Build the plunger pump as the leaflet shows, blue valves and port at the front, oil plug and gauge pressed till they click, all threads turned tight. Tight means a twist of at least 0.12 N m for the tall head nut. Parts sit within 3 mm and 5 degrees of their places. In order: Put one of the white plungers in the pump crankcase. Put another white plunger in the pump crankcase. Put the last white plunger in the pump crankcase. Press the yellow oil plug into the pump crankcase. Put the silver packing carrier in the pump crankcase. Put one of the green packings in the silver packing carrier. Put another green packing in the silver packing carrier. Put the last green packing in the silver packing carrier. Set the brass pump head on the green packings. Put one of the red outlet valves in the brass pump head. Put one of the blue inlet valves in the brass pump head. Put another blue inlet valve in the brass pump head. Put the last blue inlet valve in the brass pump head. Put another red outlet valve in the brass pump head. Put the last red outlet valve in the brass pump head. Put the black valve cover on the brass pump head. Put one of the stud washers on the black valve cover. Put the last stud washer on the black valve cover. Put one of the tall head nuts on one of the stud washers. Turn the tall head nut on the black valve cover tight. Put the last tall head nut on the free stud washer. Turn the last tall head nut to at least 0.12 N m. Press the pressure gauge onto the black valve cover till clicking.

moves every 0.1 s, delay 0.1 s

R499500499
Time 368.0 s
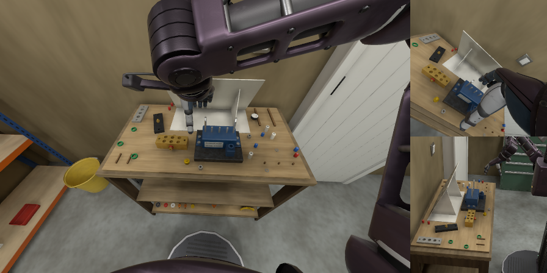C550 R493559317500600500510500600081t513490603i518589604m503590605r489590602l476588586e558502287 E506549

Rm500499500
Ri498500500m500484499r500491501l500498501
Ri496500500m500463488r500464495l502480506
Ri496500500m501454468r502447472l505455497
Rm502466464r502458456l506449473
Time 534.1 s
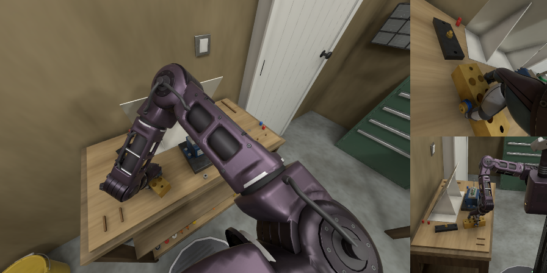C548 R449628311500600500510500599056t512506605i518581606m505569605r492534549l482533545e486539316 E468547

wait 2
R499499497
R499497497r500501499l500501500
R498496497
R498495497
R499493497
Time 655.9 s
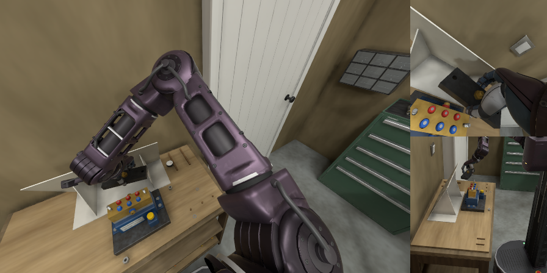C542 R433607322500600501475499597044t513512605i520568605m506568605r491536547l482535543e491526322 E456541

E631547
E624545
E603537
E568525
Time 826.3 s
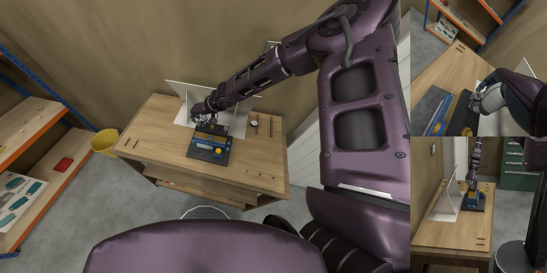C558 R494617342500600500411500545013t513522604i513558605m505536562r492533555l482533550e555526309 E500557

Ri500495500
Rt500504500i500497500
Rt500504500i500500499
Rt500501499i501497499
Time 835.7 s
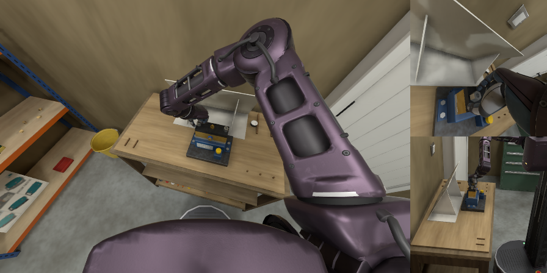C558 R493617342499600500582501558019t513518604i513562605m505537559r492534552l482534547e527534312 E500557

R500500499501461500500i500499500m500500503l500500501
R501500498500449500500r500500502l500500501
R501499497500447500500r500500502l500500501e542496501
R500499497500447501500l500500501e555512502
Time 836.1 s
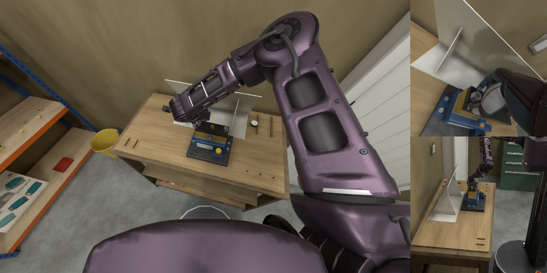C558 R494617342500600500540500592019t513517604i513561605m505536562r492534554l482533548e536533313 E500557

R499500498500447501500l500500501
R500500500500447501500l501499502
R500500499500447500500e543506492
R499499499500446500500e536506492
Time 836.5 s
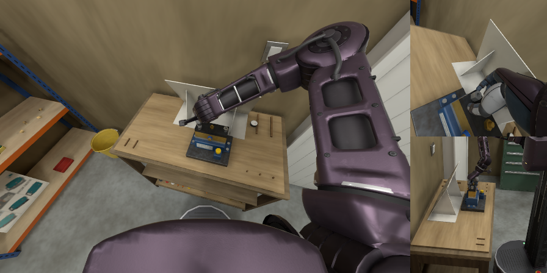C558 R493618342500600499466501594019t513517604i513561605m505536562r492534555l482533550e555535312 E500557

R500500499500448501500
R499499501500463502500e492476496
R498498502500480502500
R498498500500489500500
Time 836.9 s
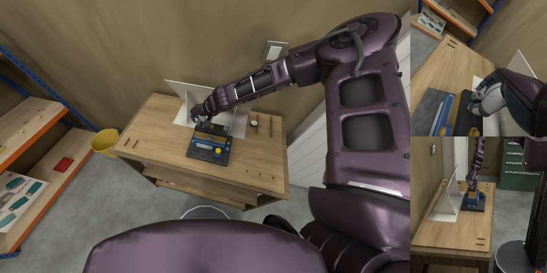C558 R493617342500600500418500557019t513517604i513561605m505536562r492534555l482532550e561532310 E500557

R500499498500490499500e482484499
R500500499500491500500e484487499
R499500501
R499499501501498500500
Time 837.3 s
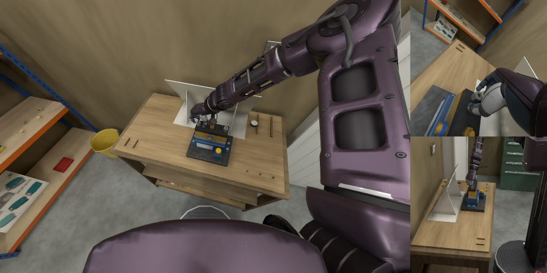C558 R494618342500600500411500546019t513517604i513561605m505536562r492534555l482532550e555526309 E500557

hold
hold
Rt500503500i500497500
Rt500505500i500495500
Ri500495500
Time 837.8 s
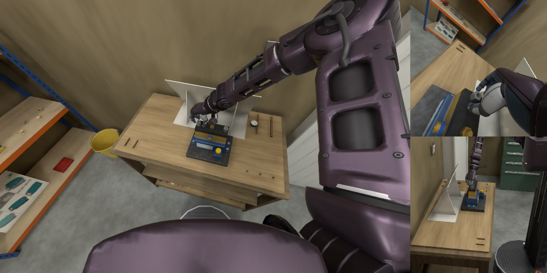C558 R494617342500600500411500545015t513520604i513559605m505536562r492534555l482532550e553524309 E500557

Rt499504500i500495500
Rt499504500i500495500
Ri500495500
Rt500504500
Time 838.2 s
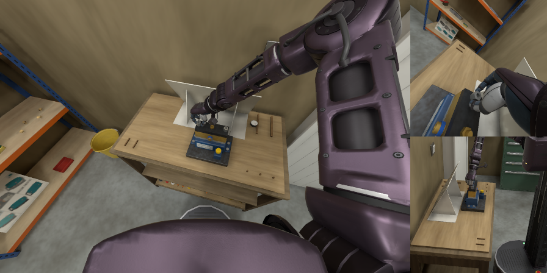C558 R494617342500600500411500545008t512525604i513554606m505536562r492534555l482532550e553525309 E500557

Rt500504500i500500499
Rt500502500
Rt501504499i501493499l500500499
Rt501508497i502487497m500500498r500500498l500500498
Rt501511496i502484495m500500497
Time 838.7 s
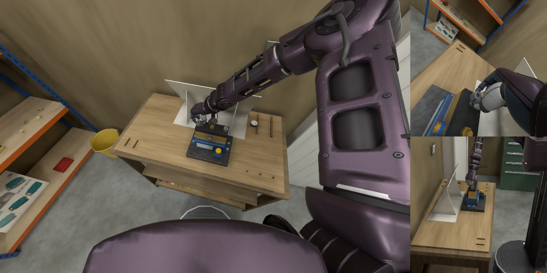C558 R494617342500600500411500545006t512527605i513554605m505537562r492534555l482532550e553525309 E500557

R499500498r500500497l501500498
R498501495499505499500t501512496m500500497l501500498e529525502
R499500497500513499500i502487496r500500498e545542502
R501499500501518500500t505512496m500500497r500500498l500500498e539543500
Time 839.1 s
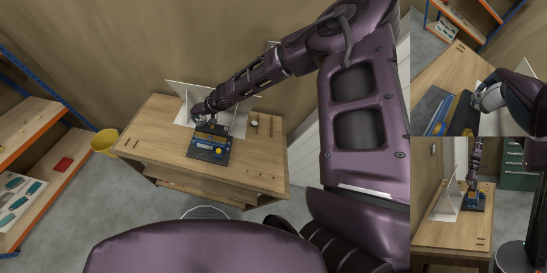C558 R494618341501600499412501547005t510527604i513551605m505537559r492534552l483533547e558528310 E500557

R501499501502519500500
R500499500501520500500t503511497m500500497r500500498l500500498
R500499499500519500500
R500499499500527500500m500500498r500501498l500501498
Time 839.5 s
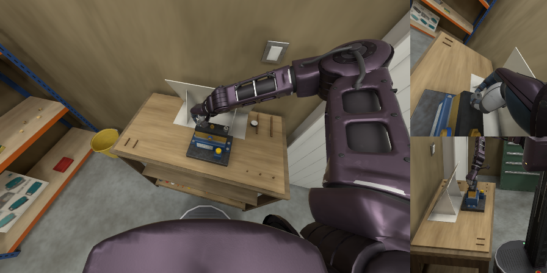C558 R494617342501600500427500568004t513528604i513552606m505537556r492533550l482533545e568541310 E500557

R500499499501542500500e488516506
R500499499501554500500e471510510
R500500499501558500500m500501499r499501499l500501499e457495511
R499500498500559500500e442480509
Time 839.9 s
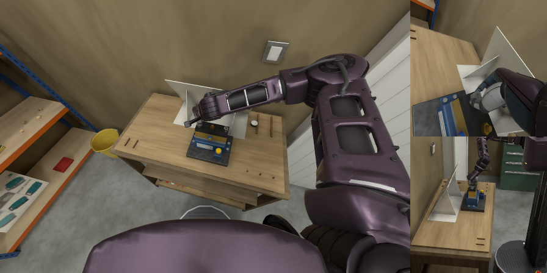C558 R494618342500600500472500596004t514528604i513553606m505537554r492534548l482534543e563547312 E500557

R500499498500559499500e434472504
R500499499500558499500e433473498
R500499499501558499500t499510497i502486495r500501499l500501500e437480493
R500499499501546500500t499505498i501493498r500501500e453488492
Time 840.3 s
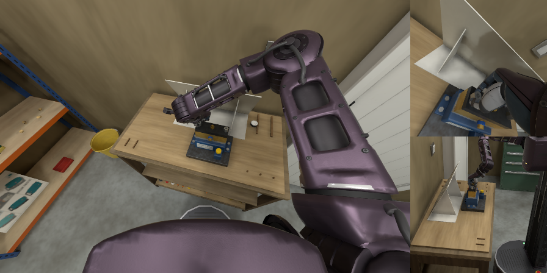C558 R494618342500600500560500580005t514528604i513552606m505538553r491535548l482534543e533536313 E500557

R500498498501524500500t500501500i500501500r500499500l500499500
R500499498500507500500t501498500i500503500r500499500l500499500
Rt501496500i500504500
Rt500492500i500509500m500500502r500500502l500500501
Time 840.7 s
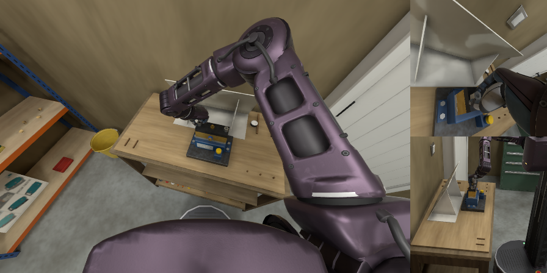C558 R494617342500600501583499556007t514526604i513554606m505538553r491535547l481534543e527534312 E500557

Rt499492500i500507500m500500503r500499503l501499504
Rt499495500i500504500m500500505
Rt499498500m500500505r500500505
R500500499500488500500m500500505r500500504e509501502
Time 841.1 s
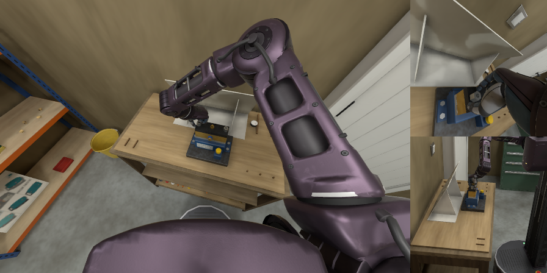C558 R494618342500600501583500556019t514518604i513562606m505538556r492534550l482533546e526535312 E500557

R500500498500468500500m500499504l500500501e526500504
R501499498500453500500i500499500r500500502l500500501
R501499498500447500500l500500501
R500499498500447500500l500500501e548503501
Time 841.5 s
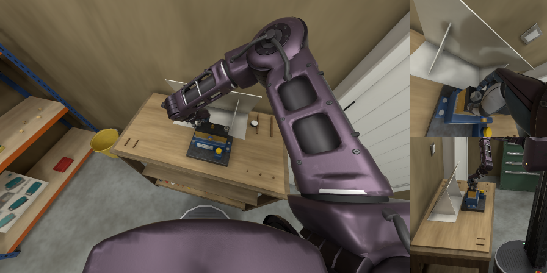C558 R494618342500600500556500583019t513517604i513562606m505537562r492534554l482533547e535534313 E500557

R499500497499447500500r500500501l500500501e560520501
R500500499500447500500l500500501
R501500500500447500500l500500501
R500499499500446500500e535499491
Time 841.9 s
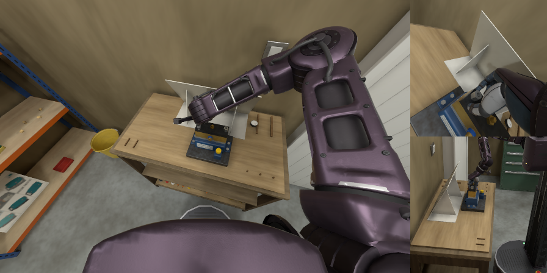C558 R494618342501600500484500599019t513517604i513561606m505537562r492534555l482533549e555538313 E500557

R499500498499446500500l501500501
R499500500500453501500
R498499500500463501500e474466497
R498498501500478501500
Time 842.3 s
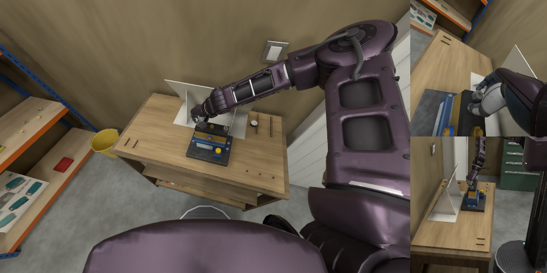C558 R494618341501600500418501557019t513517604i513561606m505537562r492534556l482533550e558529310 E500557

R499497502501491501500
R500498501
hold
hold
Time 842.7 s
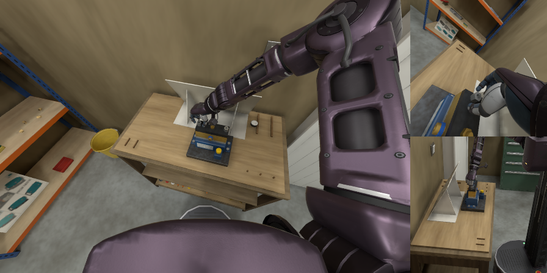C558 R494617342500600501411499545019t513517604i513561606m505537562r492534556l482533550e554525309 E500557

Rt500505500i500494500
hold
Ri500494500
Rt499504500i500494500
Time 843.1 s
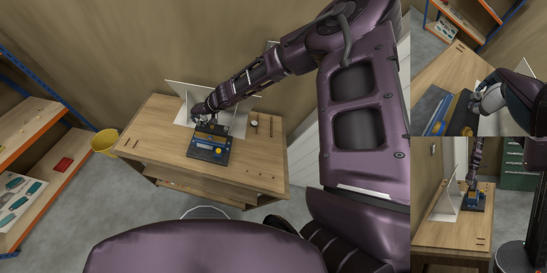C558 R494617342500600501411500545013t513521604i513557606m505537562r492534556l482533550e554525309 E500557

Ri500494500
Rt500504500i500498499
Rt500504500i500499499
Rt500504500
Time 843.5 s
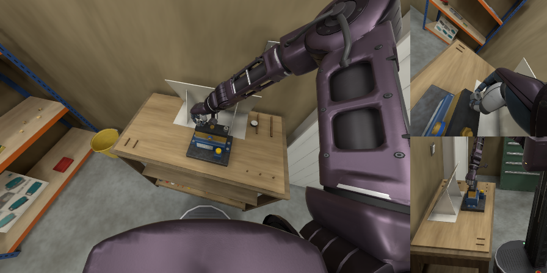C558 R494617342500600501411500545007t512525604i513553606m505537562r492534556l482533550e554525309 E500557

Rt501500500i500498500
Rt500504499i501492498r500500499
Rt501508497i502487496m500500497r500500497l500500498
Rt501512496i502485495
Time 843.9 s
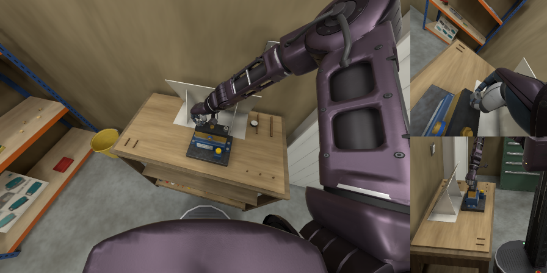C558 R494617342500600501411500545005t513527604i513553606m506537561r492534555l482533549e554525309 E500557

R499500498499501500500e505505501
R498501497499508500500m500500497r500500498l501500498
R499500497500516499500i502487496r500500498
R501499499501521500500t504512497m500500497r500500498l501500498
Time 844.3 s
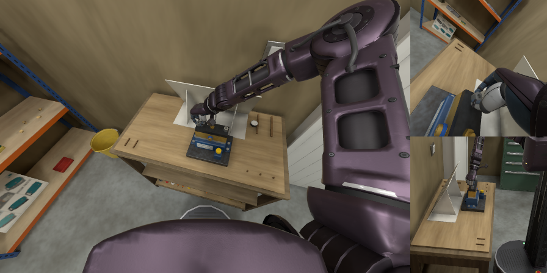C558 R494618342500600499414501551004t510527604i513552605m506537558r492534552l483533547e558529310 E500557

R500499500501523500500m500500497r500500498l500500498
R499499499501530500500
R499499499501539500500m500500498r500500498l500500498e498520504
R500499499501545501500
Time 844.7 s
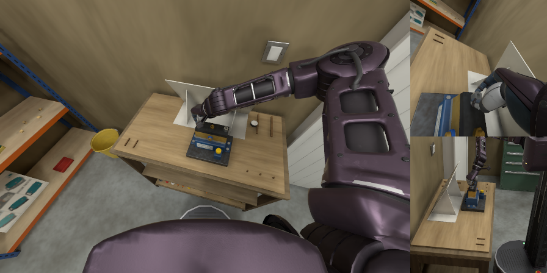C558 R494618342501600500439501579004t512528604i513553606m506537555r492533550l482533545e567541310 E500557

R500499499501545500500t502509497i502488496e476506508
R500499499501532500500t501504499i501495499
R500499499501515500500t500499500i500501500m500500501r500500501l500500501
Rt500498500i499503500
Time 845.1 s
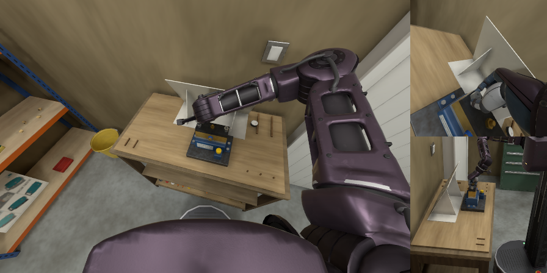C558 R494617342500600500486500599005t511527604i513553606m506537554r492533549l482533544e560545313 E500557

Rt500496500i499505500
Rt500491500i499508499m500500502r500500502l500500501
Rt501492500i500506499l500500501
Ri500503500m500500505r500501504l500501503
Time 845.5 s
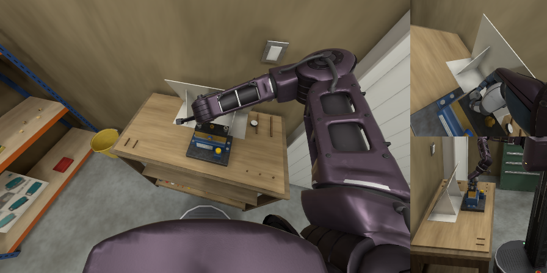C558 R494617342500600500487500599015t512521604i512560605m506537556r492533551l482533545e559545313 E500557

Rm500500505l500500503
Ri500499500m499500505r500501503
R499500499500499500500r500500502
R499500499500491500500l500500501e505495498
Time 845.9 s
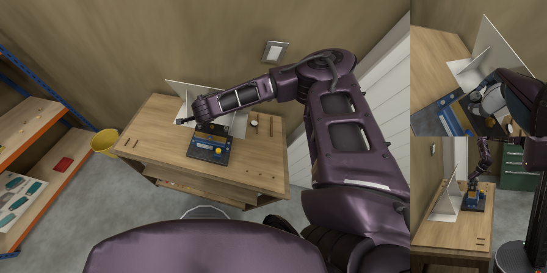C558 R494617342500600501487499599019t513518604i512562605m505537561r492534554l482533548e559545313 E500557

R499500498500480499500l500500501
R499499498500482499500l500500502
R499499499500491500500
hold
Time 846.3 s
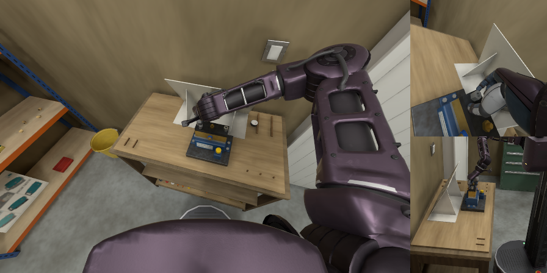C558 R494617342501600500467500594019t513518604i512561605m505537562r492534555l482533550e562543312 E500557

hold
hold
Rt500504500i500495500
hold
Rt500504500i500495500
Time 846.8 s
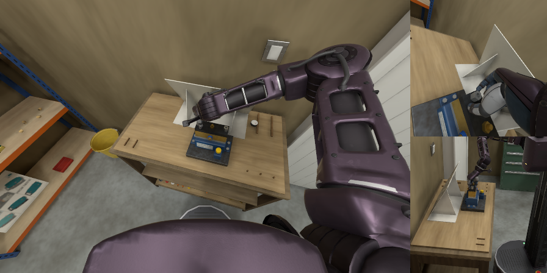C558 R494617342500600500466500594016t513520604i513559605m505537562r492534555l482533550e562543312 E500557

Rt500504500i500495500
Ri500495500
Rt500504500i500494500
Rt500504500i500499499
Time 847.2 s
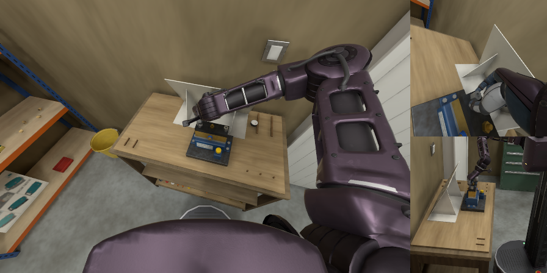C558 R494617342500600500466500594010t513524604i513555606m505537562r492534555l482533550e562543312 E500557

Rt500504500i500500499
Rt500504500
Rt500502499i501496499
Rt501514495i503483495m500500498r500500499l501500498
Rt503526488i505472487m500500497r500500497
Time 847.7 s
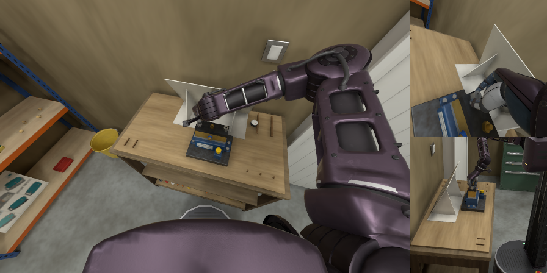C558 R494617342500600500466500594005t513528604i513554605m505537562r492534555l482533550e562543312 E500557

R499499499500505500500t504531484i506468483l501500498
R499499498500515500500m500500497r500500498l500500498
R499499498500525500500i506469483r500500498l500500498
R499499499500529500500m500500497r500500498l500500498e475499506
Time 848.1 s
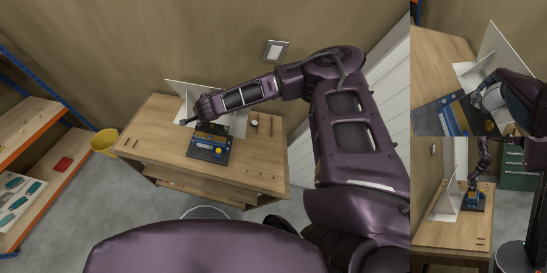C558 R494617342500600500479500598003t512529604i513552605m505537559r492534552l482533547e561544312 E500557

R500499499501530500500r499500498l500500498e471491505
R500499499501529500500e469487503
R500499499500529499500t509531483m500500498r500500498l500501498e468488502
R501499499500529499500e466485500
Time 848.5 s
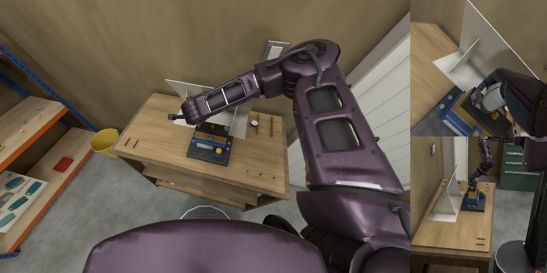C558 R494617342500600501521499598002t508529603i514552605m505537556r491534550l482533545e551542314 E500557

R501499499500530500500e466486499
R501499499500530500500t511531483m500500498r500501499l500501499e468487497
R501499499500525500500e472488496
R501499498500515500500
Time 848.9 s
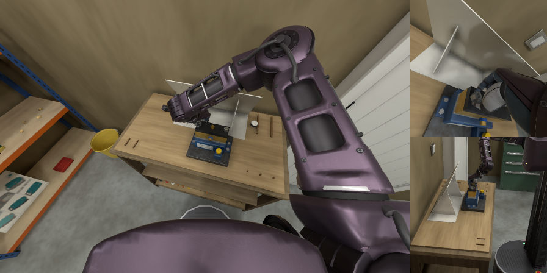C558 R494618342500600501562499579003t509529604i514551605m505537553r492534548l482535544e535536313 E500557

Rm500501499r500501499l500500499
hold
Rt512532483i505471484
hold
R501499498500505500500
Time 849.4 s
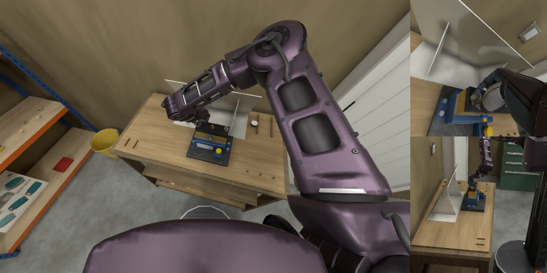C558 R494618342500600501565500576003t509529604i514551605m505538553r492535547l482535543e533535313 E500557

R501499499500513500500t513532482r499501499e488498498
R500499499500517500500e483497497
R500499499500518500500e483498497
R500499499500512500500
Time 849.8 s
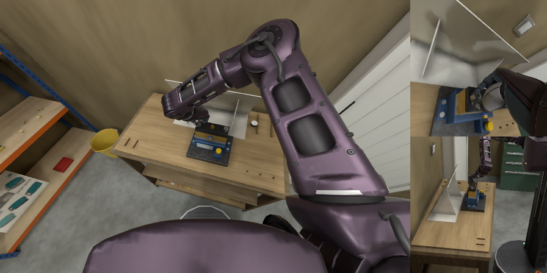C558 R494618342500600501576499565003t509529604i514551605m505538553r491536547l482535543e529535312 E500557

hold
Rt514532482i505471484
R500499498500501500500
hold
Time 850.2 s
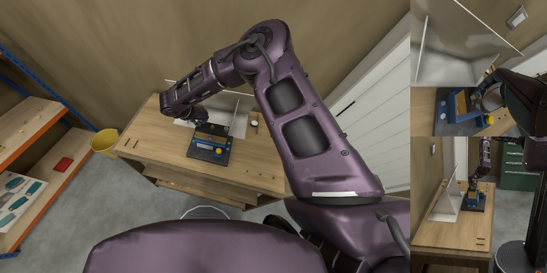C558 R494618342500600501582499557003t509529604i514551605m505538553r491536547l481535543e527535312 E500557

Rt515532481
Rt510521491i502481492
Rt502504499i500497499
Rt500498500i501502500
